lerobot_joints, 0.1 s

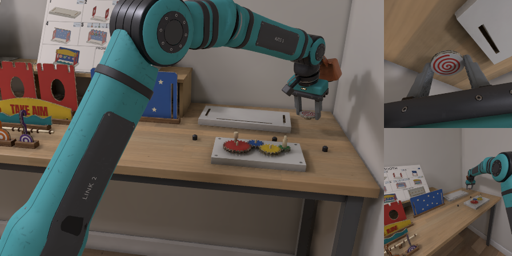R joints 27 28 75 3 55 -6, 913 -417 845, 34 -13 -93, 37 93 1, 53. Camera -252 -441 1210, 88 31 -36, 34 -94 2
{"j1.pos": 26.6, "j2.pos": 28.2, "j3.pos": 75.3, "j4.pos": 2.7, "j5.pos": 55.2, "j6.pos": -6.1, "grip.pos": 48}

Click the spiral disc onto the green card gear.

{"j1.pos": 27.5, "j2.pos": 21.2, "j3.pos": 83.8, "j4.pos": 1.6, "j5.pos": 54.2, "j6.pos": -3.3, "grip.pos": 40}
